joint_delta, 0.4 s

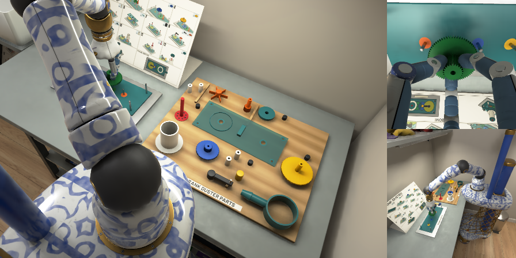R joints -65 57 -32 80 33 52 -37, 449 392 88, 1 -1 -100, 48 88 0, 18, tips 0 -15 147, 16 10 147, -16 9 146. Torso joints 593. Base. Camera -103 -179 785, 56 24 -79, 48 -87 7

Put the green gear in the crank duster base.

R498503507515504481497485t500504498i495497498m504498498 B500500500
